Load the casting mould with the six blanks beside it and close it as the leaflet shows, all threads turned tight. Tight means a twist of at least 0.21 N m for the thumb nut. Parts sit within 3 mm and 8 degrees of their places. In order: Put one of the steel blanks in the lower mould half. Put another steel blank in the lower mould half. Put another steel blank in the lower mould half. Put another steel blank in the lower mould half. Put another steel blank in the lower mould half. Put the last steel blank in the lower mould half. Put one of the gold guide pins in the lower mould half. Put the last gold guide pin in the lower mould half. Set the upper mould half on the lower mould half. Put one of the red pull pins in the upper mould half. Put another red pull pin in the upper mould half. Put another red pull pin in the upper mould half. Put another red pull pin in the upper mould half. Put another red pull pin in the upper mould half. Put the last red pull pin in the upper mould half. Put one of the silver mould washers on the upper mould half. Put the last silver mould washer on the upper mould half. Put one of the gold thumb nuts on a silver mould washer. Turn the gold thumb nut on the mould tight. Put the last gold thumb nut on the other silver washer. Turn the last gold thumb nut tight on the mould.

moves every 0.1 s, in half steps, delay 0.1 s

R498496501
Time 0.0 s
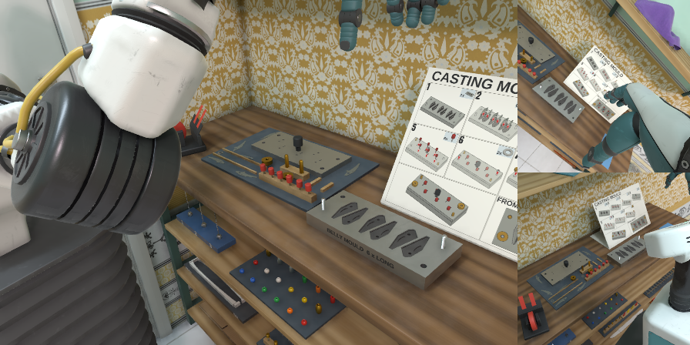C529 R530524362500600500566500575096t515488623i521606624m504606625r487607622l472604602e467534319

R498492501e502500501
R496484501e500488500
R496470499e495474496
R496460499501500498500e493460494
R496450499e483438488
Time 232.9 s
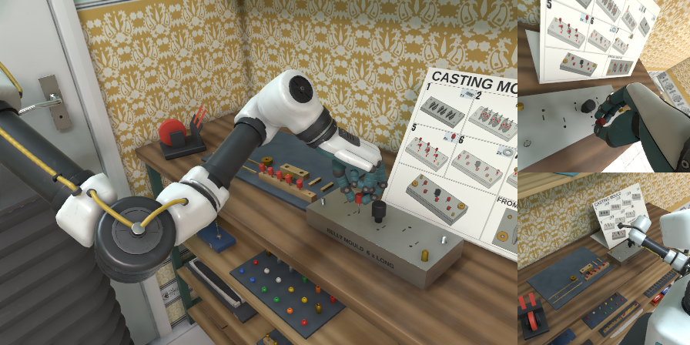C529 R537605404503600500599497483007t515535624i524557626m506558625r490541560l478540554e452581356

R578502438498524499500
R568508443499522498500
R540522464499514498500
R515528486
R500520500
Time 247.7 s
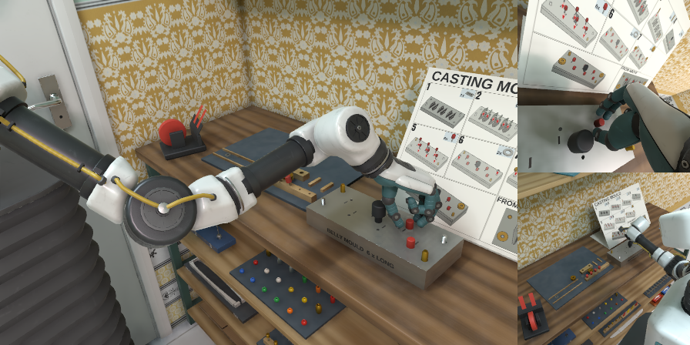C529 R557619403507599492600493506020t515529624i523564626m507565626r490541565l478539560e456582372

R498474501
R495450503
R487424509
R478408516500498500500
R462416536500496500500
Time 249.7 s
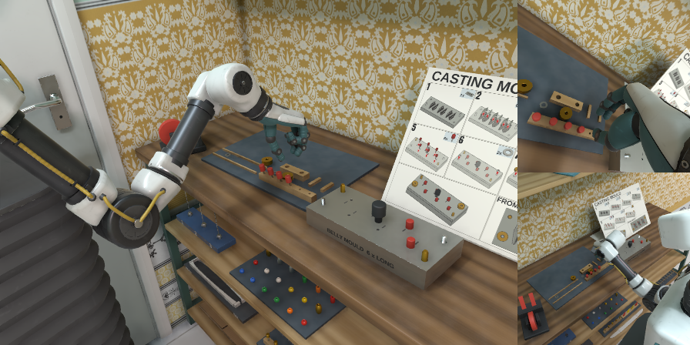C529 R506608457507600502586493550022t515528624i523565626m507566626r490540566l479539560e431601399

R496520501501500498500
R496504499
hold
hold
R495508503498500493500
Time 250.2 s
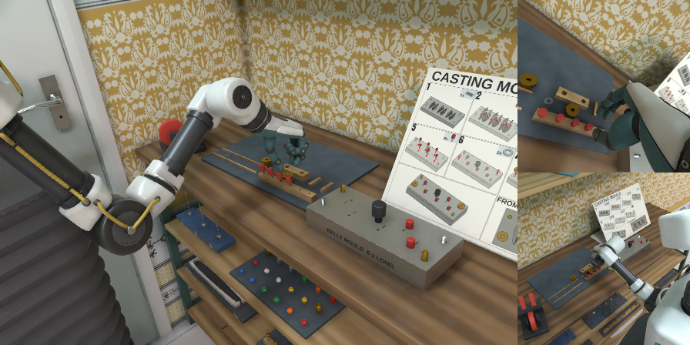C529 R506612457507600503586492550022t515528624i523565626m507566626r490540566l479539560e428603398

R493520504497498489500
R491530501497498491500
R494532500498500493500
R496528501
R498520499
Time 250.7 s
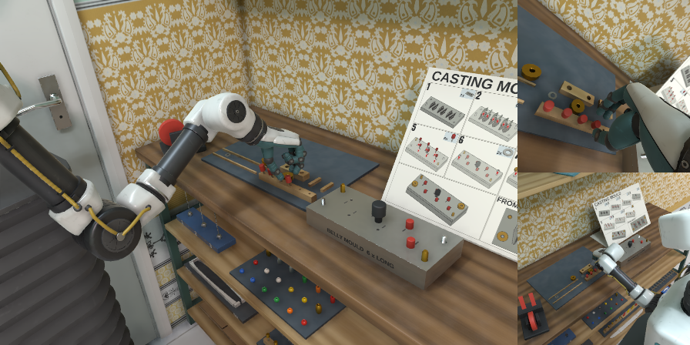C529 R505620458514599501585487551022t515528624i523565626m507566626r490540566l479539560e422605398

R498510499
hold
hold
hold
Rt500505500i500493500m500494500
hold
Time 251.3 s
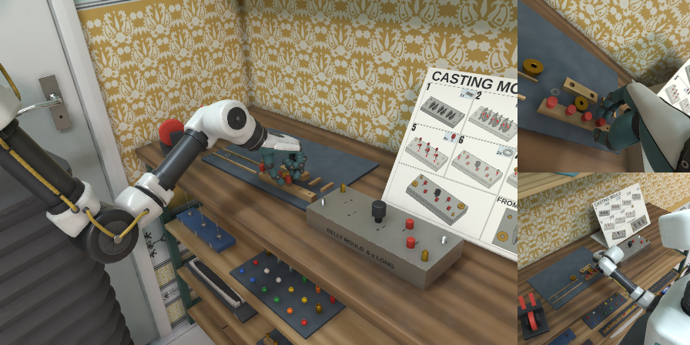C529 R505622458514599501585487551022t515528624i523565626m507565626r490540566l479539560e421606397

Rt500505500i500493499m500494499
Rt500505500i500493499m500494499
Rt500504500i500494500m500494500
Rt500501500i500499500m499500500
Rt501505498i499499499m499499499r500500499l500500499
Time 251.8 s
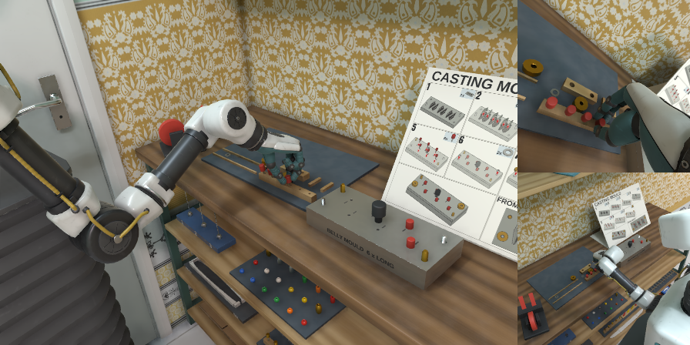C529 R505622458514599501585487551008t515534625i524556626m507557626r490540566l479539560e421606397

Rt501506498r500500497l501500497
Rt500507498i499496498m500496498
Rr500500497l501500497
Rm500496499r500501497
Ri500496499l500501498
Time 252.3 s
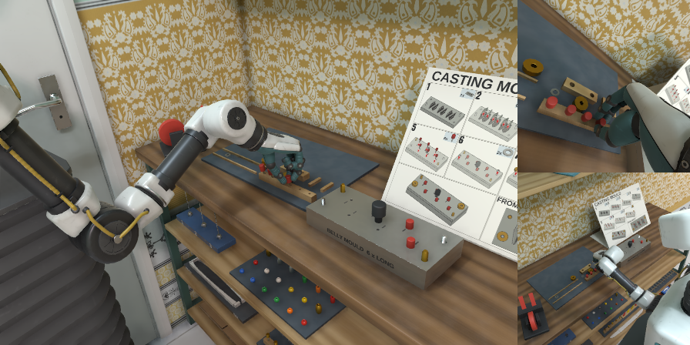C529 R505622458514599501585487551006t515535624i524556625m506557625r490540563l479539557e421606397

hold
R496486501
R494468500
R494444500
R494420500
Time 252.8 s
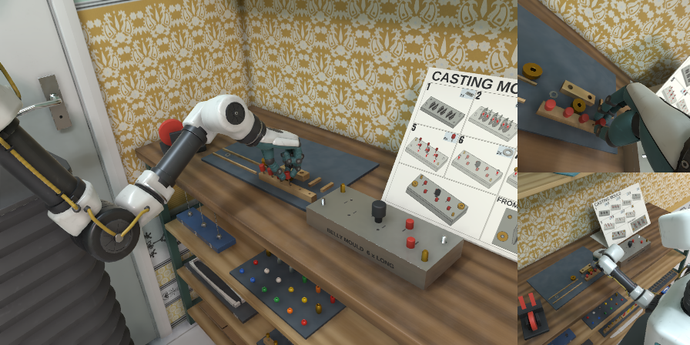C529 R504618458514599501585487551006t515535624i524555625m506557626r490541560l479540555e421605397

R496404501
R498392499
R500388494500502500500
R505388485500504500500
R514398469501510502500
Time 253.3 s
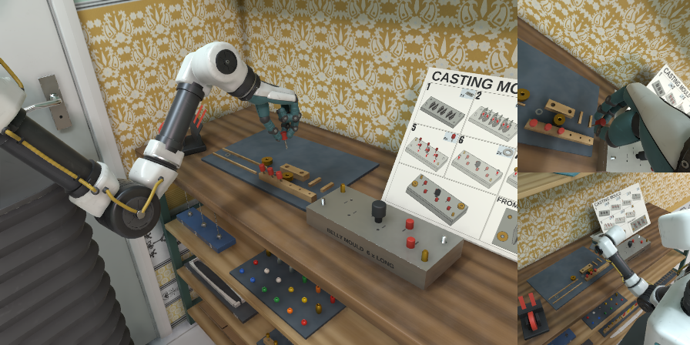C529 R505591457515599501586487550006t515535624i524555625m506557626r490541560l479540555e430600405

R526408449503516503500
R536428431503520503500
R544452417503524503500
R548474410503528503500
R550486404503530503500
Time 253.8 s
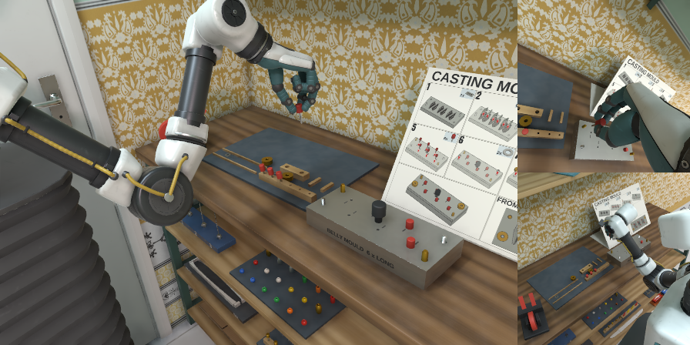C529 R514573440512599501593488534006t515535624i524555625m506557626r490541560l479540555e449589396

R552494405505532504500
R553496408505534504500
R555496408505538506500
R557496411505544506500
R556496427505550506500
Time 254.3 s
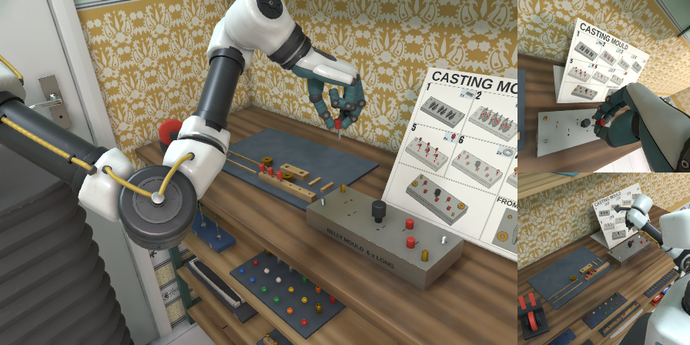C529 R528572417508600502600492505006t515535624i524555625m506557626r490541560l479540555e460574362

R550500453504554507500
R541522475504554507500
R533558489502548507500
R525586493500538506500
R514602496499526504500
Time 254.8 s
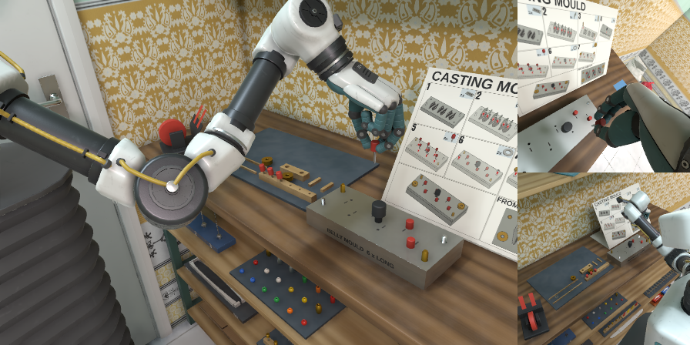C529 R541578404502600504591499459006t515535624i524555625m506557626r490541560l479540555e462574372

R505606497498516501500
R501600498
R499584502501502498500
R498562501
R496534501
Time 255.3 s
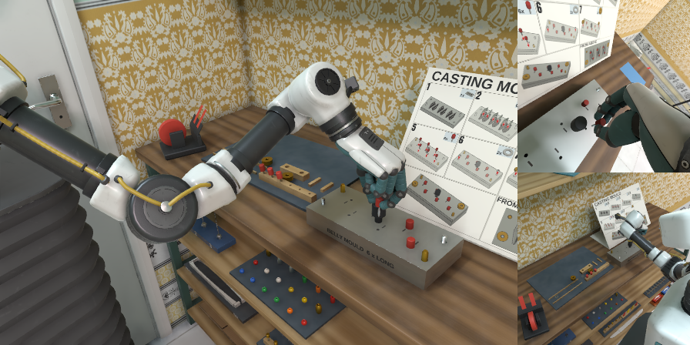C529 R544606403501600503585501447006t515535624i524555625m506557626r490541560l479540555e456583376

R496512501
R498498501500500500500
hold
hold
R498498501498500499500
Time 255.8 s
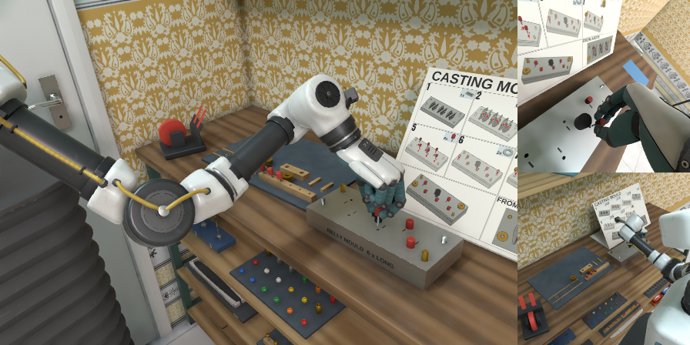C529 R544611403501600503584501446006t515535624i524555625m506557626r490541560l479540555e454585376

R498502501494500498500
R497506503490500499500
R497506503
R497504503
R496502499
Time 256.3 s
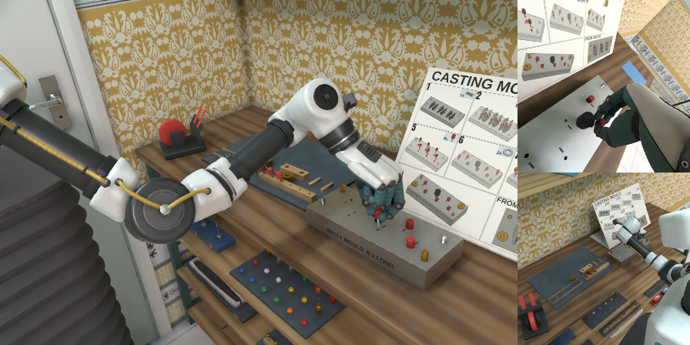C529 R544612404501600498584498446006t515535624i524555625m506557626r490541560l479540555e454586379

R497502497
R496502499
R498502499
R498502501
R498504501
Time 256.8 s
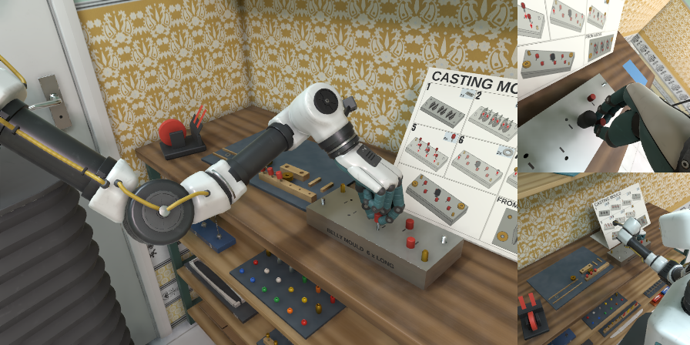C529 R544614404501600498584498446006t515535624i524555625m506557626r490541560l479540555e453587379

R496506499
R496506499
R498506499
R498506499
R498506501
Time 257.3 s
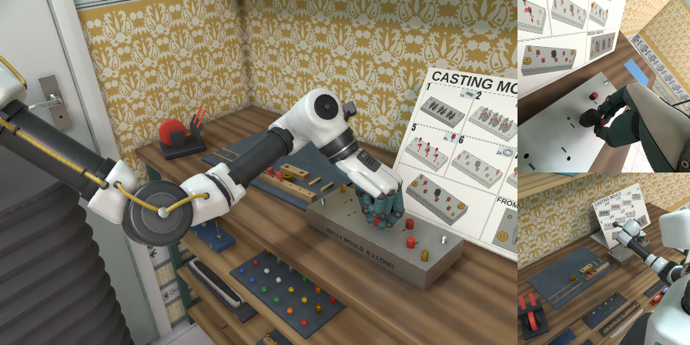C529 R544617403501600498584498446006t515535624i524555625m506557626r490541560l479540555e452587379

R498506501
hold
R496498499
hold
hold
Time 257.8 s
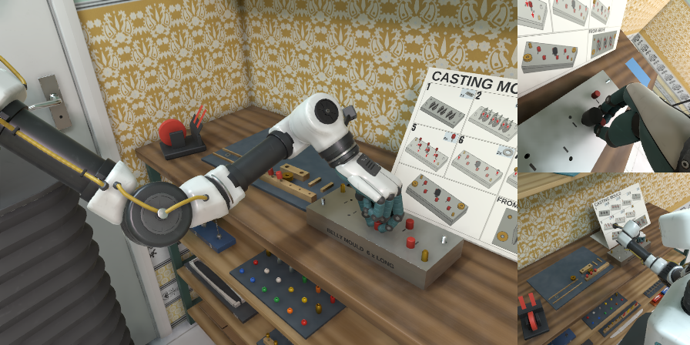C529 R543619404501600498584498446006t515535624i524555625m506557626r490541560l479540555e452588379

Rt501505499i499498499r500501499
Rt500502500i499499500m500498500r500500499
Rt500499500i500501500m500501500r500499500
Rt500498500i500502500m500503500r500500501
Rt500496500i501504500m500505500
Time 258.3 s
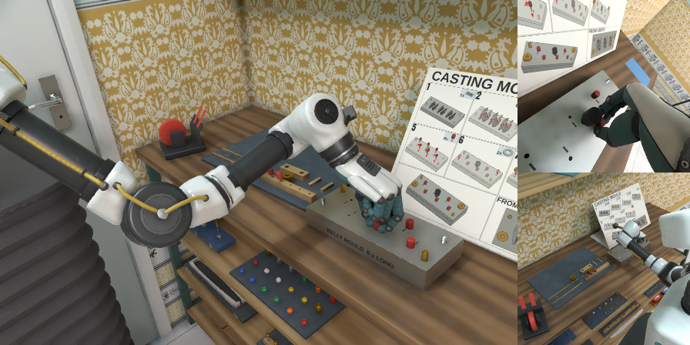C529 R543619403501600498584498446008t515534625i524556625m506558626r490541560l479540555e452588379

Rt500494500i500509500m500507500r500500502l500500502
Rt500497500i500507500m500505500r500499503
Rm500502499r500499503
Rl500500502
Rr500500502
Rr500500502
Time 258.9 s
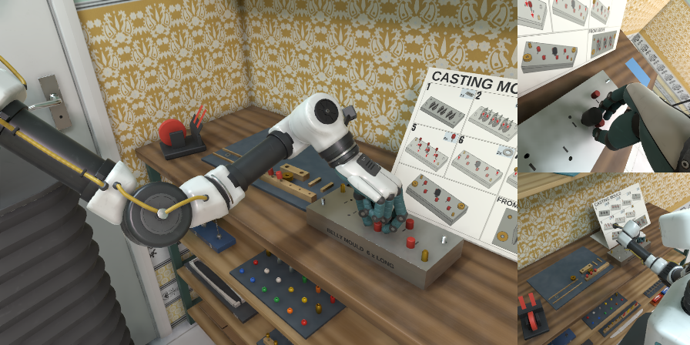C529 R543619404501600498584498446020t515529625i524564625m506565625r490540564l478540557e452588379

Rl500500501
hold
Rt500499500i499501500m500501500
R498480501l501499501
R498456501
R495426503501498498500
R491406503498494499500
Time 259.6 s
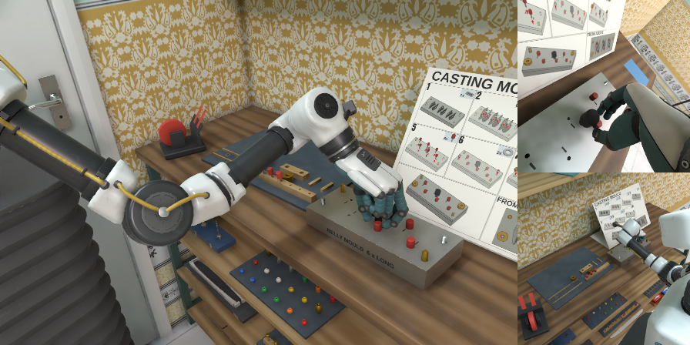C529 R544615404501600498584498446022t515528625i523565625m506565625r490540566l479539559e453587379

R483396514498484499500
R472398529500472500500
R460424542501460498500
R451460552501450498500
R444486560501446498500
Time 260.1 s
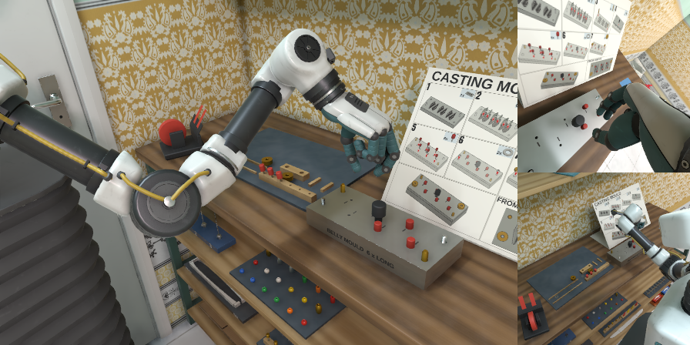C529 R539592408503600498592497461022t515528625i523565625m506565625r490540566l479539559e457582377

R440494567501444498500
R437498577499444498500
R436498585499444498500
R437498589499448498500
R438496592501452498500
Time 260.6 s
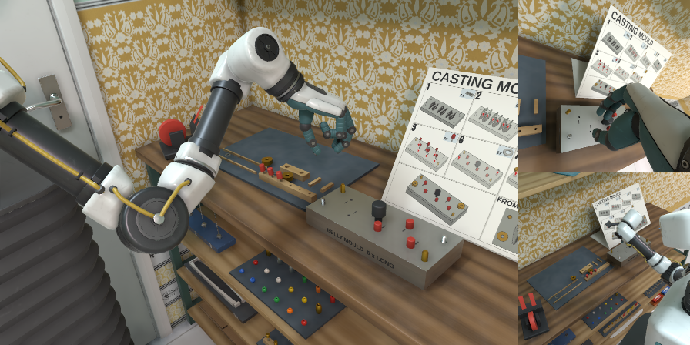C529 R524589427506600499599494511022t515528625i523565625m506565625r490540566l479539559e450589378

R438498594501454498500
R438504592499456498500
R442522587499460498500
R447544578499464498500
R459566559499472498500
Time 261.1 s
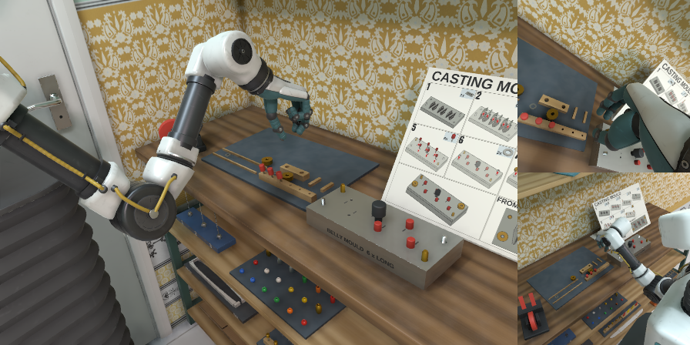C529 R507592454508600502583492555022t515528625i523565625m506565625r490540566l479539560e439597399

R474582538498482499500
R486576517500490500500
R493556504
R496530501
hold
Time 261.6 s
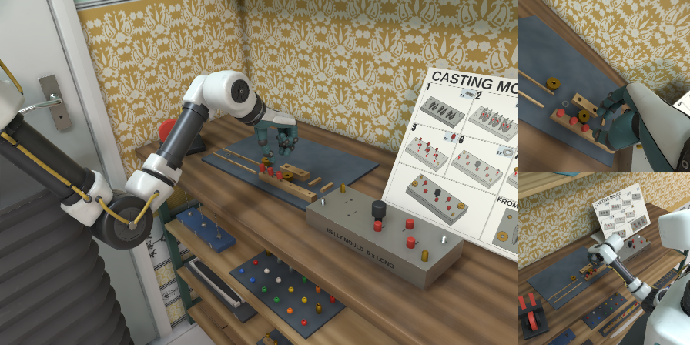C529 R501611463508600502573493568022t515528625i523565625m506565625r490540566l479539560e427603400

hold
R496508501500500494500
R491522501499502489500
R492530500499502491500
R494530500500500494500
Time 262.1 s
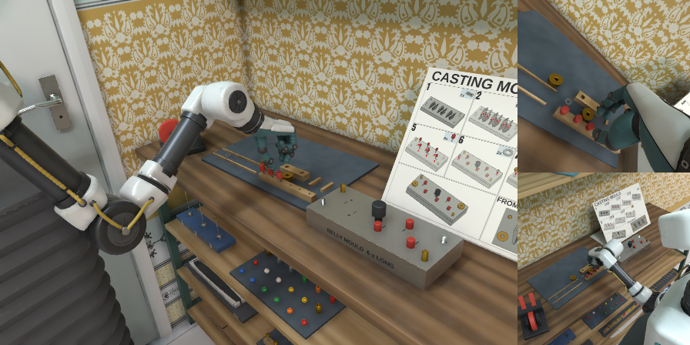C529 R500614463511599502573491567022t515528625i523565625m506565625r490540566l479539560e423604400

R496526501
R498522499
hold
R498500499
hold
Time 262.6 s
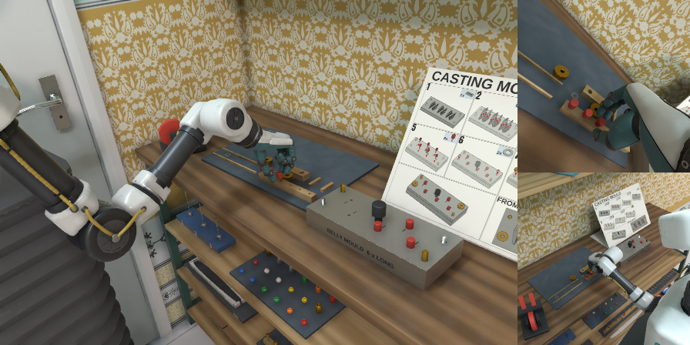C529 R500622463515599502573488567022t515528625i523565625m506565625r490540566l479539560e419606399

hold
Rt500506500i500495500m500496500
hold
Rt500506500i500495500m500496500
Rt500506500i500495500m500495500
Rt500506500i500495500
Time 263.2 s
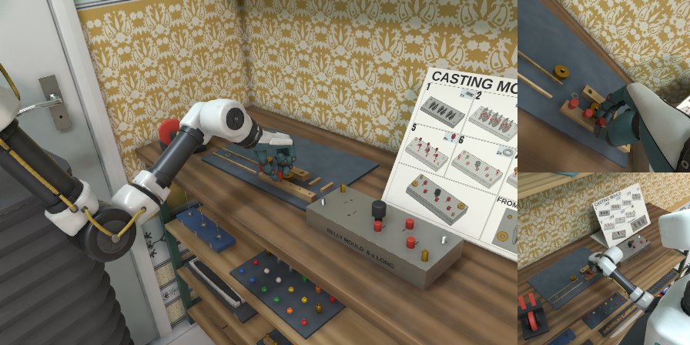C529 R500622463515599502573488567011t515535625i523560625m506561625r490540566l479539560e419606398

Rt500502500i500494500m500495500
Rt500504498i500498499m500499499
Rt501507497m500499498r500501498l500500498
Rt501508497m500499499r500500497
Rt501506498i499498499l500500497
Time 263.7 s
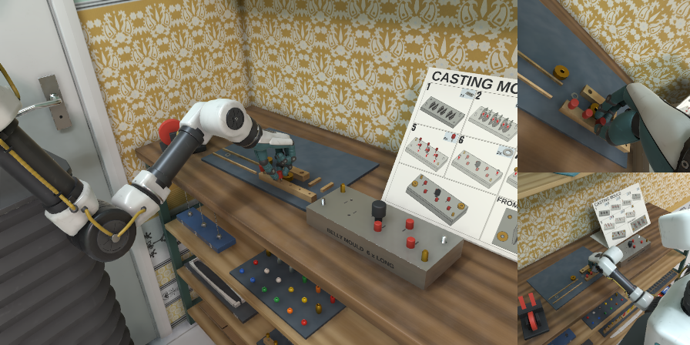C529 R500622463515599502573488567007t515537624i524558626m506559625r490540565l479539558e419606398

Rm500497499r500500497
hold
Rr500501498l500501498
R498492501
R494478500
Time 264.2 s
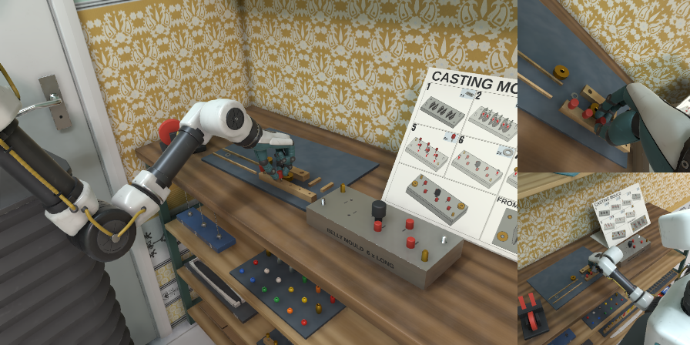C529 R500622463515599502573488567007t515537624i524558625m506559625r490541561l479540555e419606398

R492458500
R494434500
R497414497500502500500
R504406480502508501500
R514412460503518503500
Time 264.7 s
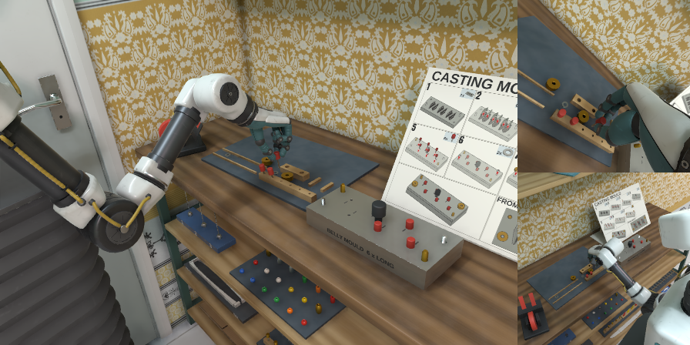C529 R499607463515599502574488566007t515537624i524558625m506559625r490541561l479540555e422604402

R529438433505530506500
R539468414504538507500
R548488404506542508500
R557494409506544508500
R567496418504542507500
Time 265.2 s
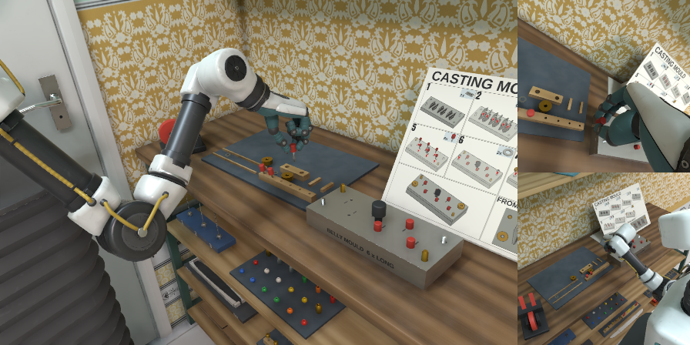C529 R508596445510599502590490543007t515537624i524558625m506559625r490541561l479540555e437599387

R575496427504540507500
R583496435502538507500
R590496444502536507500
R593502449503536505500
R590510452501534504500
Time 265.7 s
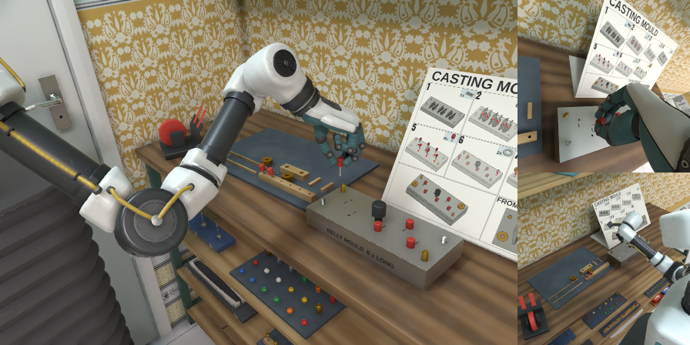C529 R530596425504600503600496507007t515537624i524558625m506559625r490541561l479540555e452587373

R572536462501528504500
R550558473499520502500
R523560486
R506544495
R498522501501500498500
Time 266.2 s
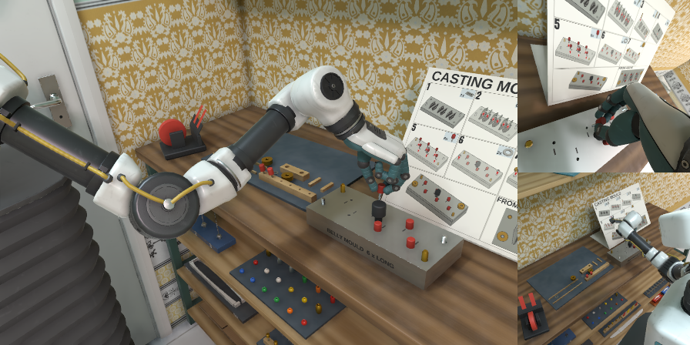C529 R547608416500600503599500485007t515537624i524558625m506559625r490541561l479540555e456584379

hold
R496498501
Rt500504499r499501499
hold
R496498501497500495500
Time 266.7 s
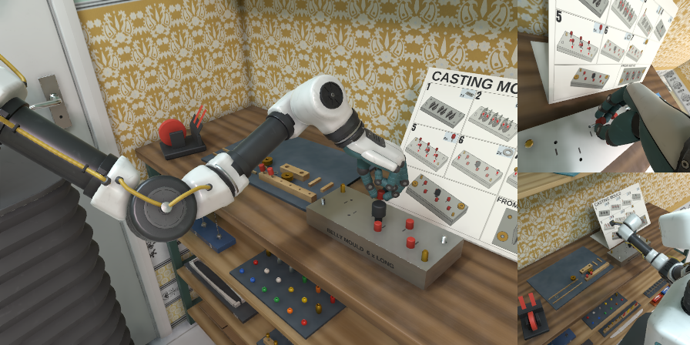C529 R547610416501600504599500485007t515537624i524558625m506559625r490541560l478540555e455585378

R493502502495500490500
R493506504495500490500
R493506502497500491500
R496506501
R498504501
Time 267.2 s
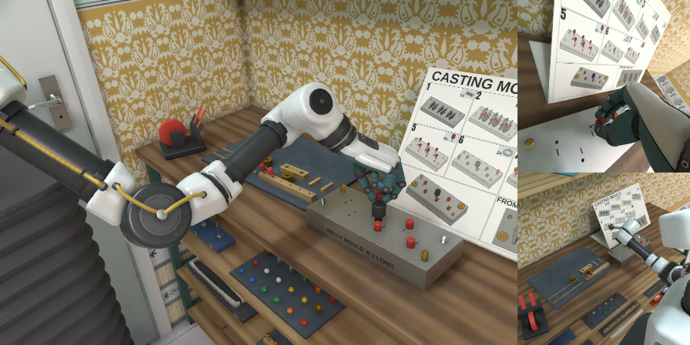C529 R546612416508600500598492485007t515537624i524558625m506559625r490542560l478540554e452588378

R498504499
R496502499
R496502501
R498502501
R498504499
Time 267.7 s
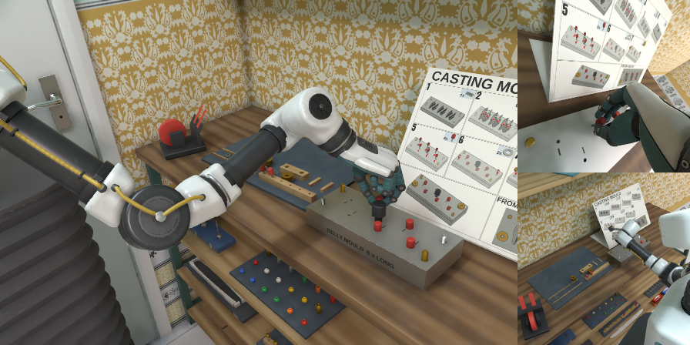C529 R546614416508600500598492485007t515537624i524558625m506559625r490542560l478540554e451588378

R496504499
R496506499
R498506501
R498506499
R498504499
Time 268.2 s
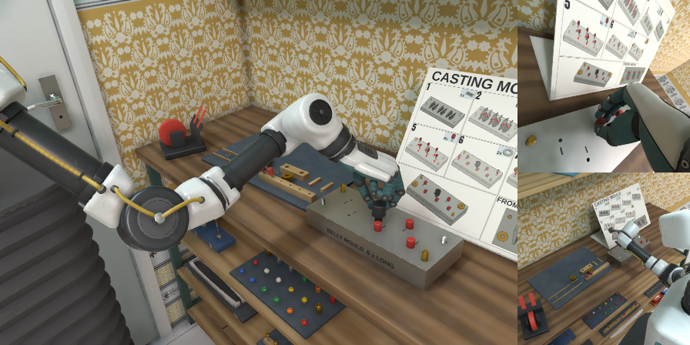C529 R546617416508600500599492485007t515537624i524558625m506559625r490542560l478540554e451589379

R498504499
R498504501
R496502499
R496498499
hold
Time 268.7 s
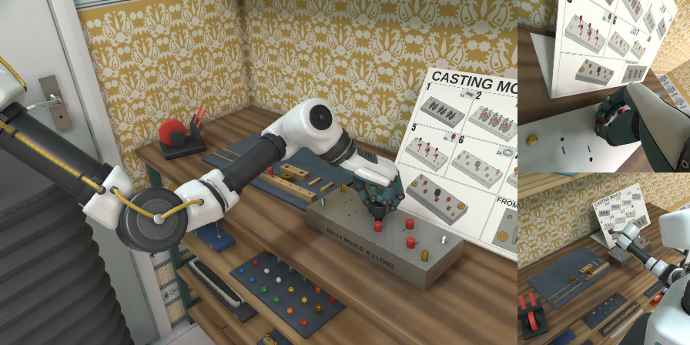C529 R546619416508600500598492485007t515537624i524558625m506559625r490542560l478540554e450590379

hold
Rt501504499
Rt500501500i500499500m500499500
Rt500499500i500501500m500501500
Rt500497500i500503500m500503500
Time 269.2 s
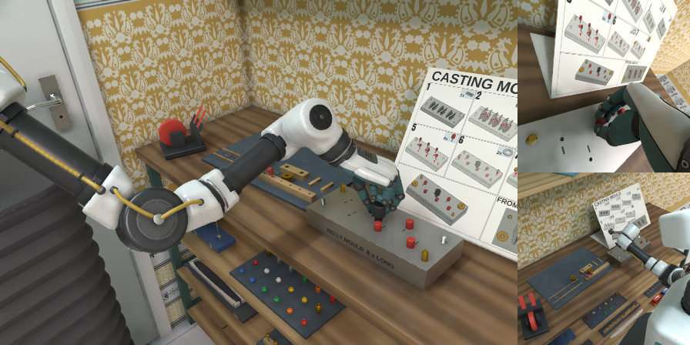C529 R546619416508600500598492485008t515536624i524558625m506559625r490542560l478540554e450590379

Rt500495500i500505500m500505500
Rt500494500i500505500m500506500r500500502l500500502
Rt500496500m500502500r500498503l501499503
Rr500499504l501499504
Rr500499503
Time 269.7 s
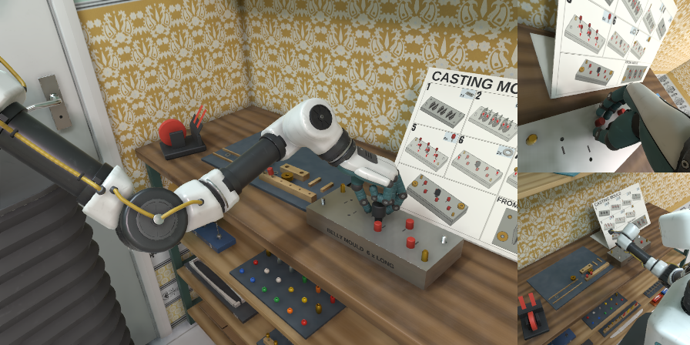C529 R546619416508600500598492485020t515530625i524564625m506565625r490541562l478540556e450590379

Rl500500502
Rr500500502
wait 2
R495478503500498500500t500499500i500501500m500501500
R492460512500494500500
R478458537498482499500
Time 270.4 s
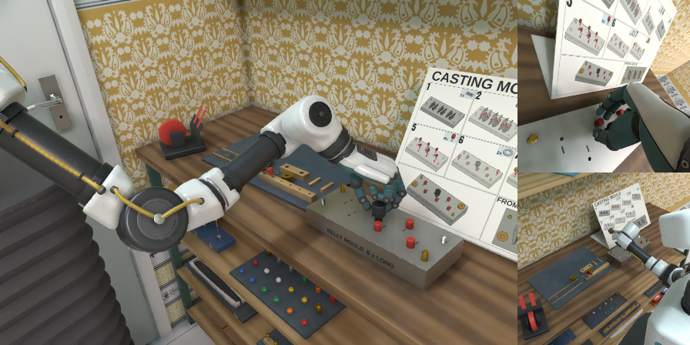C529 R546616417508600500599492486021t515529625i524565625m506565625r490540566l478539559e450589379

R462468562498468499500
R453482578498460499500
R450490583496456501500
R445492584496454501500
R440492580498456499500
